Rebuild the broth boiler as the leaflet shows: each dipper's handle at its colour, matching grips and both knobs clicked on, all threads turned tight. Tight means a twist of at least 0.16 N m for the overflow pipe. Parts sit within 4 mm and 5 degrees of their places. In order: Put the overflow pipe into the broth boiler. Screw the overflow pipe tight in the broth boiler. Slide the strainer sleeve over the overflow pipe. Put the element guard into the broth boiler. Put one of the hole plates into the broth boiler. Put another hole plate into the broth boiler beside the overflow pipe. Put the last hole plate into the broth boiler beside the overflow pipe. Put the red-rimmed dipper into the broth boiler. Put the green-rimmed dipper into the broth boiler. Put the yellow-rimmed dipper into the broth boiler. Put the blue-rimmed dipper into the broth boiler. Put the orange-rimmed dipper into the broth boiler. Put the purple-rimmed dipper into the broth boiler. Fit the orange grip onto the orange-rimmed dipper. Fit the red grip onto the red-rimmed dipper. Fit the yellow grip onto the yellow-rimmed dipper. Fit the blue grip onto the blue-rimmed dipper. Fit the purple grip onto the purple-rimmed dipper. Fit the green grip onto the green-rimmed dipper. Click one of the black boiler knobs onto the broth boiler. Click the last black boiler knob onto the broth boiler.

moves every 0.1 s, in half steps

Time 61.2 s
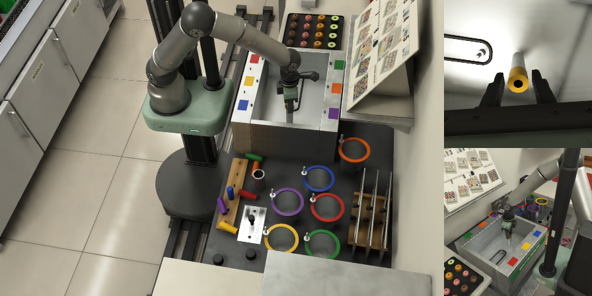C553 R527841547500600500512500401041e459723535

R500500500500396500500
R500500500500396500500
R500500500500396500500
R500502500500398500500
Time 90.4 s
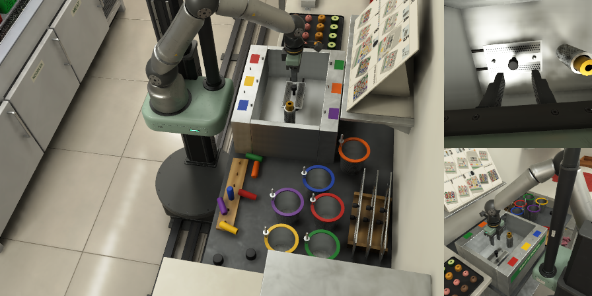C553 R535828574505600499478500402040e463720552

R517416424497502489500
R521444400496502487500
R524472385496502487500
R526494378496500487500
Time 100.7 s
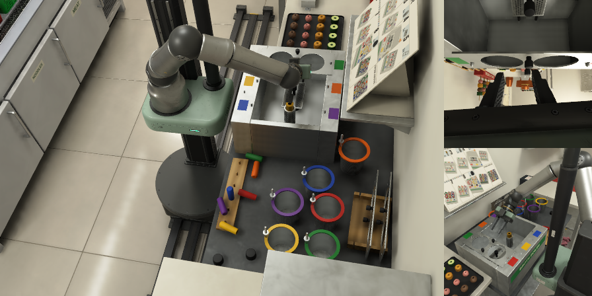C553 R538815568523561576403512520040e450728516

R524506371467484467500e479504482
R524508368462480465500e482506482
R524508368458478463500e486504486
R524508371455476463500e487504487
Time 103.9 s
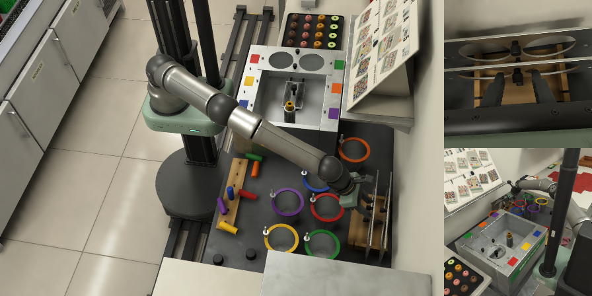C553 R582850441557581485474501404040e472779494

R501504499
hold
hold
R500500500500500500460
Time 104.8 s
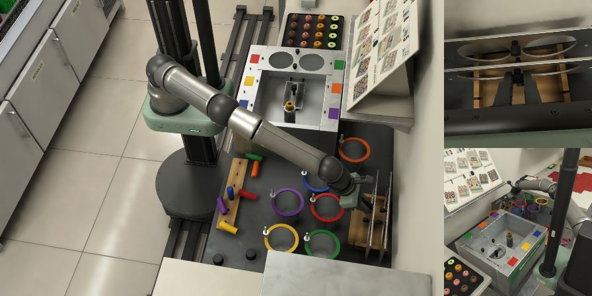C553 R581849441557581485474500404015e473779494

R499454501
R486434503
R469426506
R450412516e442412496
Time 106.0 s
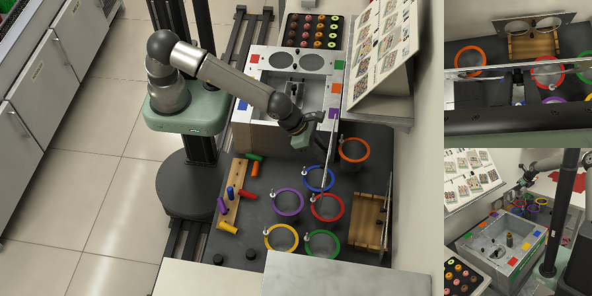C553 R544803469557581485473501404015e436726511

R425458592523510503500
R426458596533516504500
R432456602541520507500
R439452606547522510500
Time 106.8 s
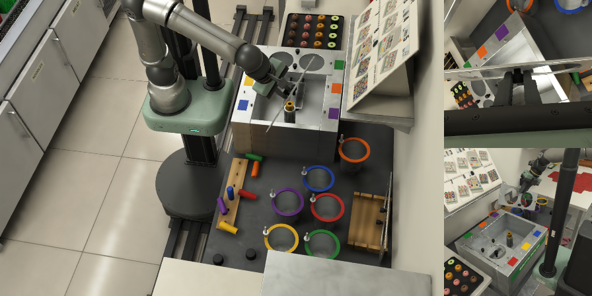C553 R521781514544587523438548438015e418709542

R504440609552528521500e510492533
R517442602549526524500e511498506
R525450599548526525500e514504483
R531478605548526528500
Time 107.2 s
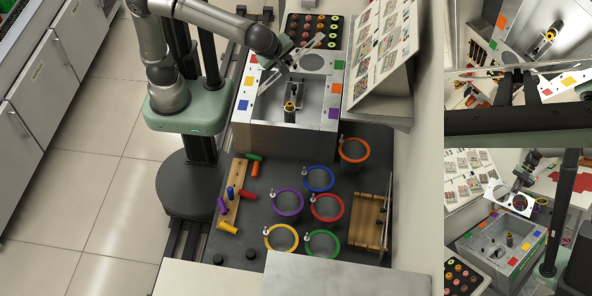C553 R525771536536582545419551471015e421708545

R531510607551526531500
R524556583551526534500
R511594551548524537500
R503612525544522535500
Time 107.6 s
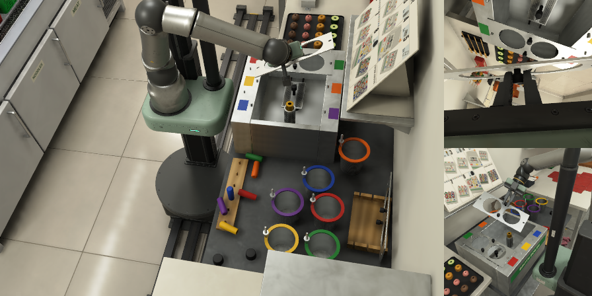C553 R529786552526569567405532504015e428714531

R499614513540520534500
R496606504533514530500
R496594501527510527500
R497576503520508520500
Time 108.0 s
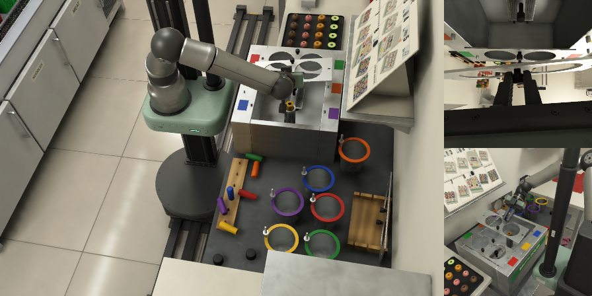C553 R529808554520557580402507519015e439726512

R499560501514506514500
R497542500508504508500
R499526501506502506500
R500510500
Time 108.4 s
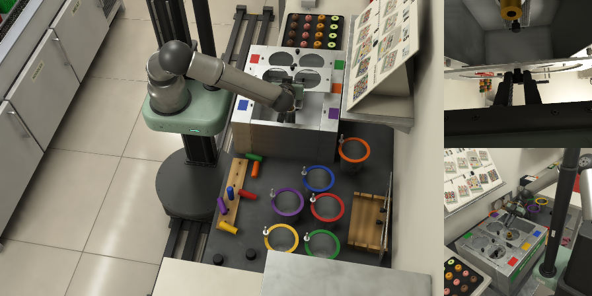C553 R528816554519553583402500522015e443733506

hold
R499498499500500500500
hold
R500500500
R501508499499504501500
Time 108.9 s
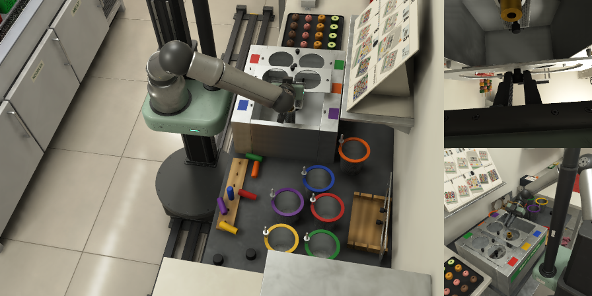C553 R528816554519553582402500522015e443733506

R501516499497506503500
R500520500
R501522501e504514487
R500520500500500500500e504514487
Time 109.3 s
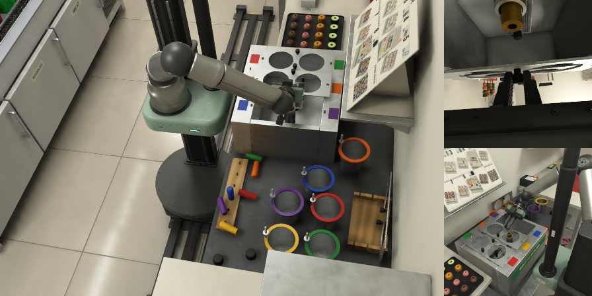C553 R529821554520555581403499525015e444734505

R500518500e504510490
Re503506494
R500504500
hold
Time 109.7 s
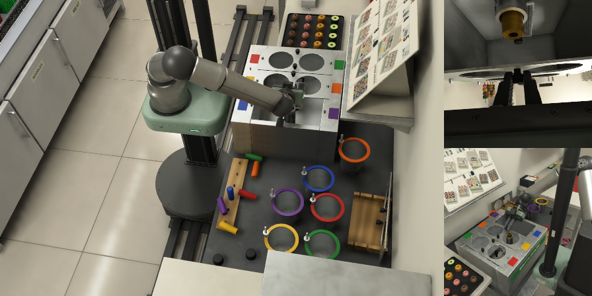C553 R529823554520555581403499525015e445736504

hold
R500502500500500500525
hold
hold
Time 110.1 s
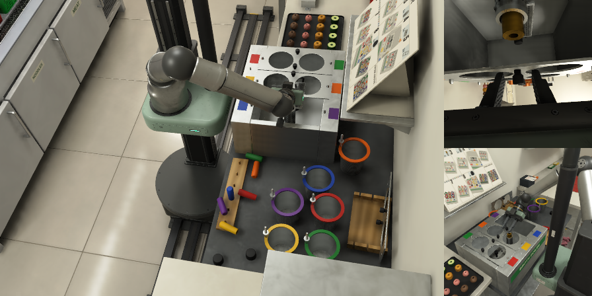C553 R529823554520555581403499525040e445736504

hold
R500484500
R500454497499500499500
R509450472490498490500
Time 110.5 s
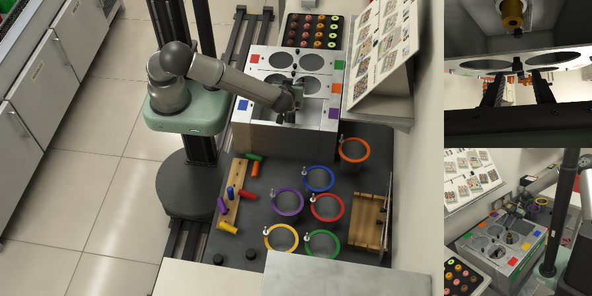C553 R529817553521556580403501524040e443733506

R523474426480492480500
R534496393473488470500
R538508380466484466500
R538512377460482463500
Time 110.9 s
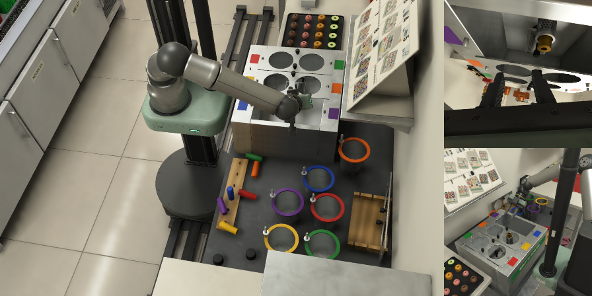C553 R536816530527567569404527511040e442733505

R541512374458480460500
R543512373452478460500
R544512377449476460500e503524477
R545510381448472462500
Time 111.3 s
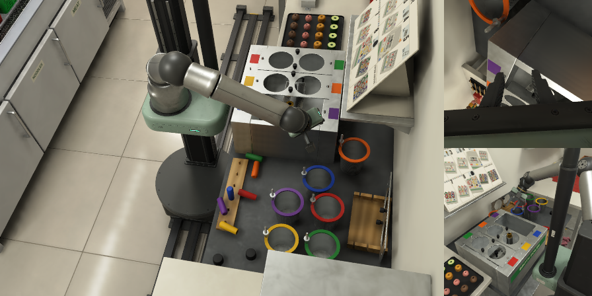C553 R545819502539579548418553480040e442738501

R544510380446472466500
R545508381443472469500
R548506381442472470500
R552508383443472475500
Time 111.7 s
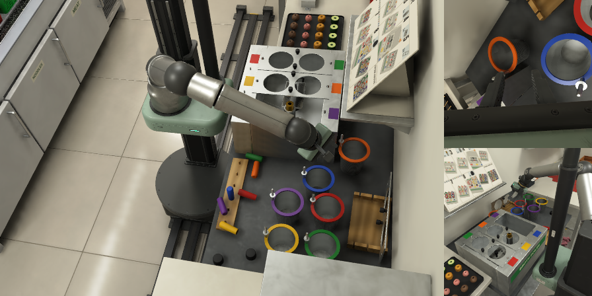C553 R555821476550584523439552441040e445744497

R555512383442470476500
R559520384442472479500
R568530393443474483500
R572544411448476487500
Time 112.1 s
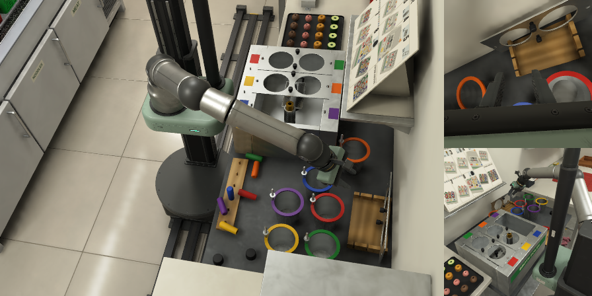C553 R568826451559581499461528412040e454756492

R571554432453480490500
R565554452463486491500
R555552470470490493500
R542544483477492494500
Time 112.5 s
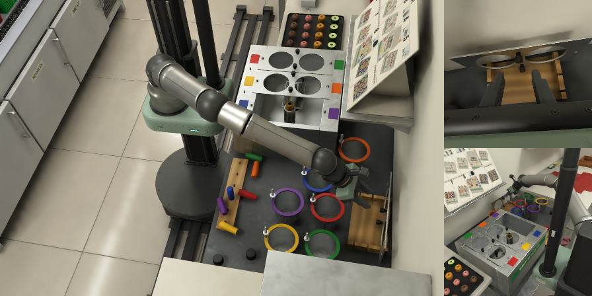C553 R581837441563576486472505404040e466771492

R533534490484494499500
R521522496492498500500
R508510500496500499500
hold
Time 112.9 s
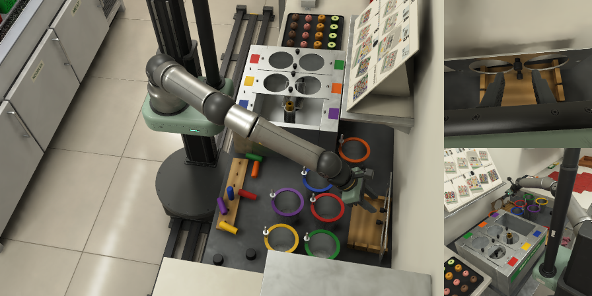C553 R584841440564575482474500404040e470776493

R500500500
hold
hold
R513514496
R527528493
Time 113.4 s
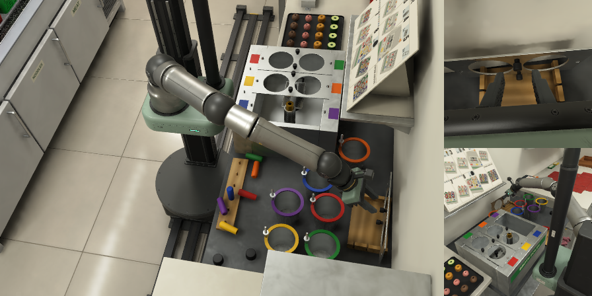C553 R585842440564574482474500404040e471778494

R530534493
R523526494
R518522496
R516518496
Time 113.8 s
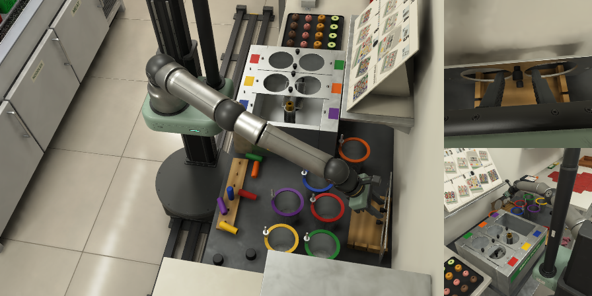C553 R591848439564575482474500404040e478789496

R508508497
R501502499
hold
hold
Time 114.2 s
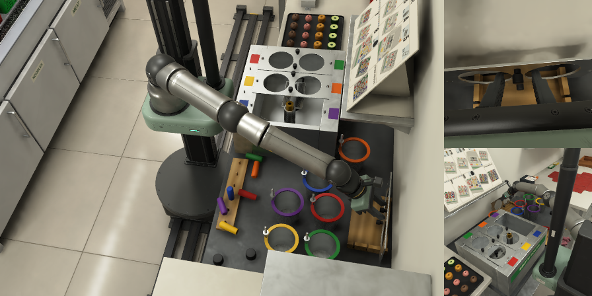C553 R592849438564575482474500404040e479791498

R500500500500500500460
hold
hold
hold
R500496500
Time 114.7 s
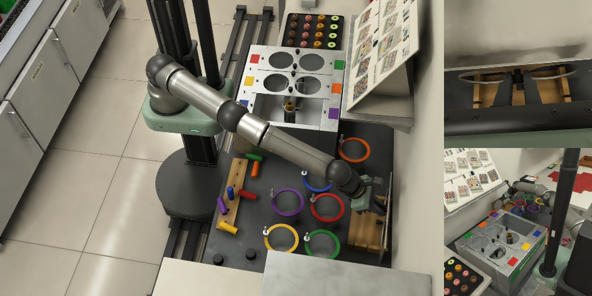C553 R592849438564575482474500404015e479791498

R500478500
R499454501
R483436508
R462430518
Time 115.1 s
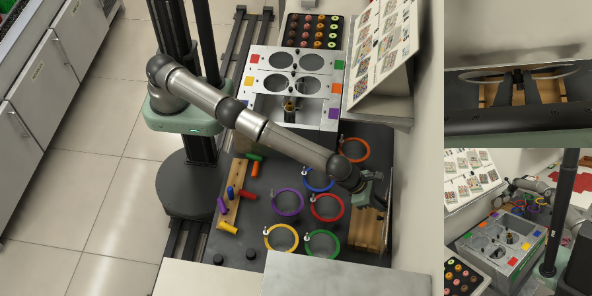C553 R591841439564575482474500404015e477784497

R439418530
R426410540e411372490
R418410545e407378503
R415416551e411384518
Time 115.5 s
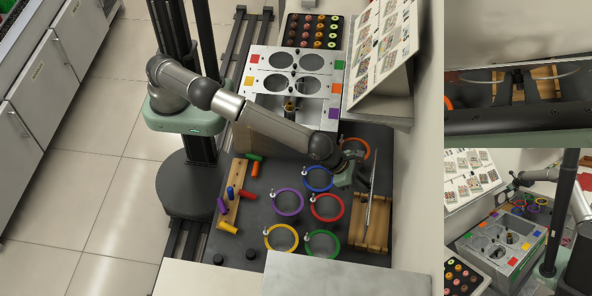C553 R575823447564574482473500404015e458756495

R412424557
R409430559
R408438564
R405448569506500500500
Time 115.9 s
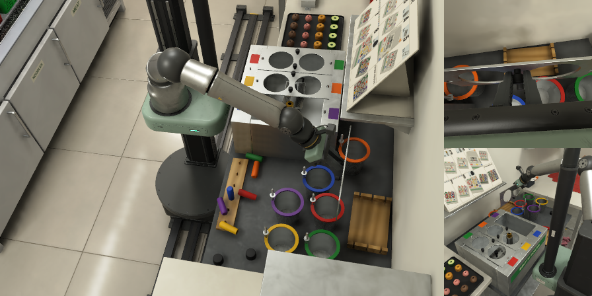C553 R556808460564574482473500404015e439734504

R401460573525510503500
R401468576545520509500
R407470579555524513500
R412470582561526516500
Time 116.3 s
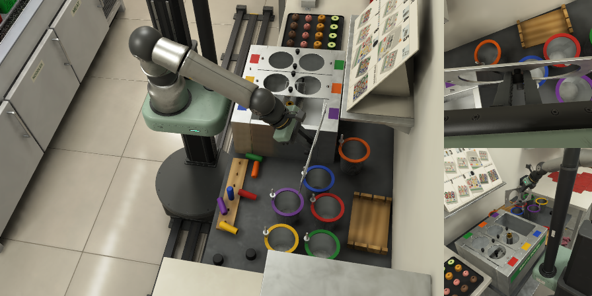C553 R534801477559581496460524411015e422722513

R424468582562530517500
R438466585561532521500
R458460588559530525500
R477456590558530527500e503488523
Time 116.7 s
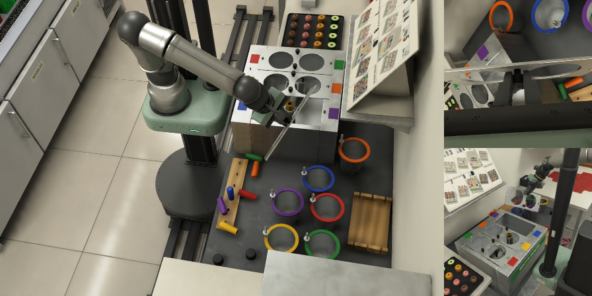C553 R520794495547586521436550442015e416716523

R507454586557530528500
R530456583557530531500
R542480582555530535500
R537510576552530538500
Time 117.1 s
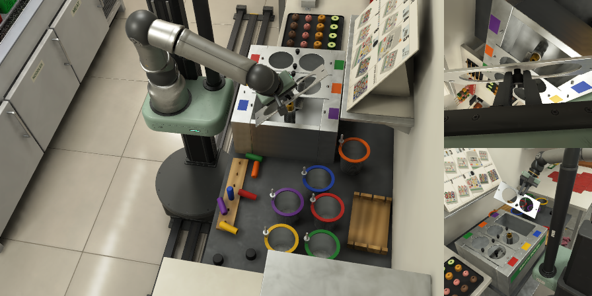C553 R524787514535581547414548481015e423717521

R516550555549528541500
R496582533547526541500
R486590517541522538500
R484584513534518534500
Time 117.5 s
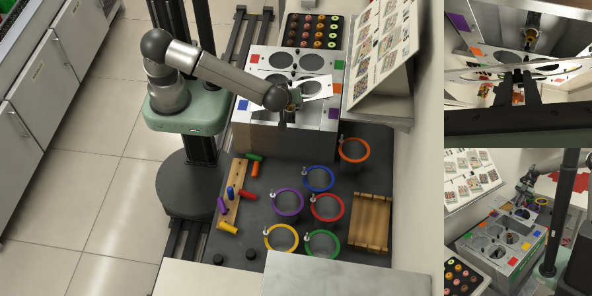C553 R525802522523570568403520512015e432726510

R486570511525512525500
R487556507518508518500
R492540503511506514500
R496524501507504510500
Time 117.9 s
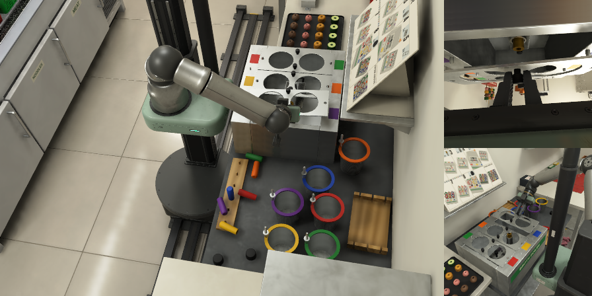C553 R522815524517562576402502521015e437734502

R499510501
R499502501
R500498500501500499500
R500498500
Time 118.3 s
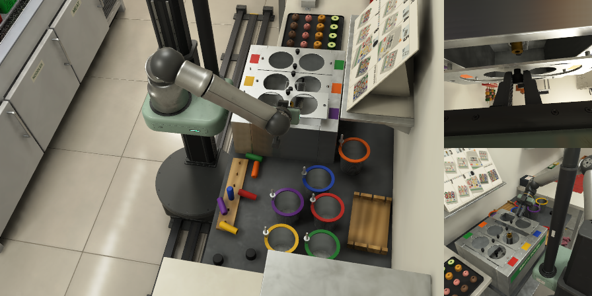C553 R522816524517561577402500522015e437735502

R499500499
R501510499500504500500
R501518499499506501500
R501522499
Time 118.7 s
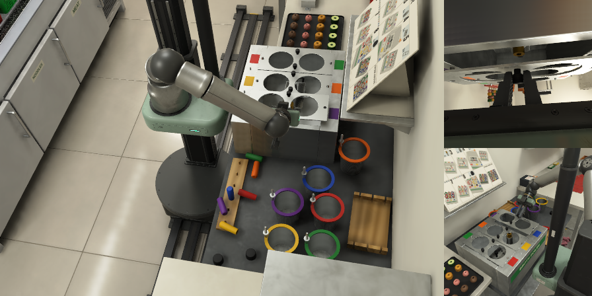C553 R522819524519562576403499524015e437735501

R500520500
R500520500e500512489
R500518500e500512489
R500510500e499508493
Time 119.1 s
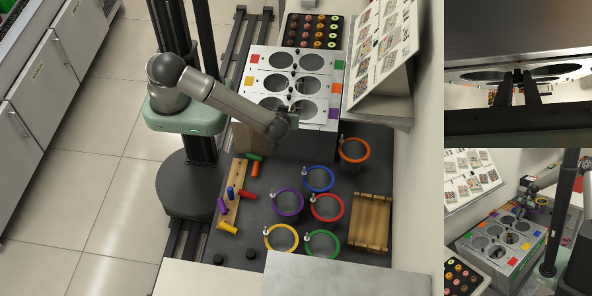C553 R522823524519562576403499524015e438738499

hold
hold
hold
R500502500500500500525
hold
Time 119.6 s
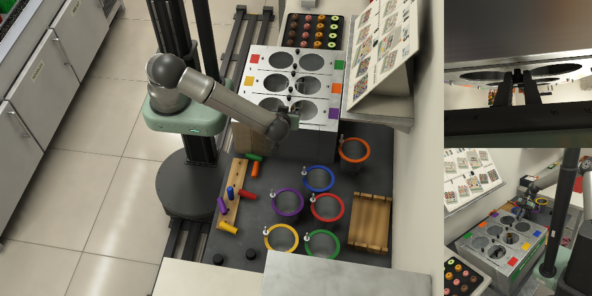C553 R522823524519562576403499524017e438738499

hold
hold
R501484499
R500454497497502500500
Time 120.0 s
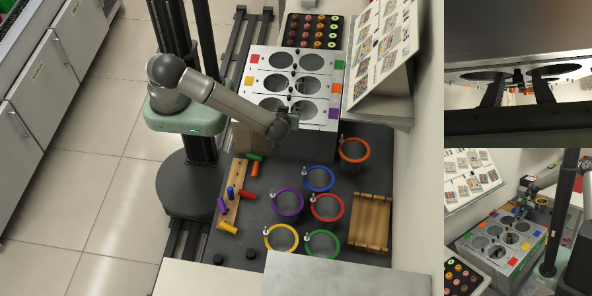C553 R522822524519562576403499524040e438738499

R509450472490500501500
R523472429480500506500
R535498394470500510500
R535508380462500510500
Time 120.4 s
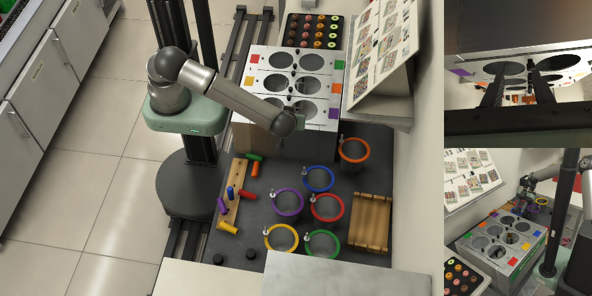C553 R527816510516573567403499525040e441735503

R535512374456500510500
R533512368452500511500
R528512367450502513500
R524512366450502513500
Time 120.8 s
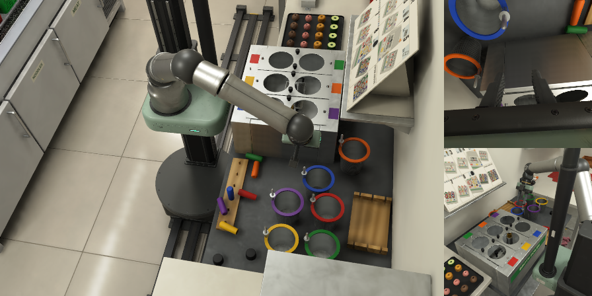C553 R533818482509592538403499525040e453740504

R520510370455500511500
R513508380459500510500
R510510394467500507500
R509512412475500506500
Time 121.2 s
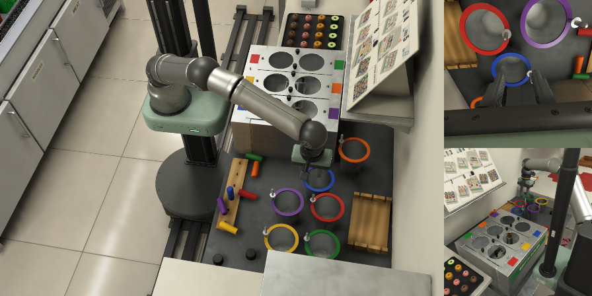C553 R536819456502599510403500526040e463749503

R506520438482500504500
R503528466487500501500
R501526484
hold
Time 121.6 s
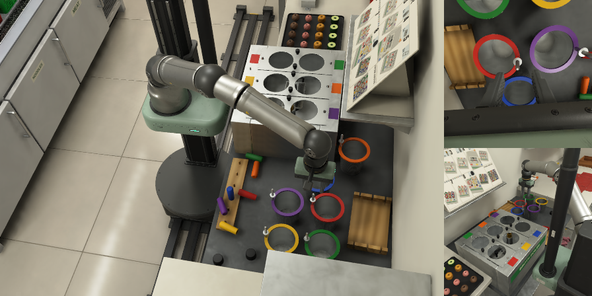C553 R537824447500600501403500526040e466754502

hold
hold
hold
R500524500e497506492
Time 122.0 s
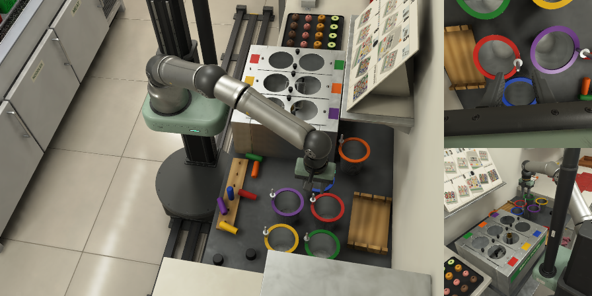C553 R537825447500600500403500526040e466754502

R501548501e499514487
R500554500
R500546500
R500536500
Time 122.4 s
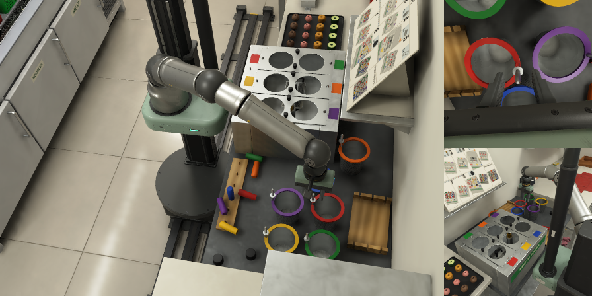C553 R537836447500600501403500526040e466757500

R500526500
R499514501
hold
hold
hold
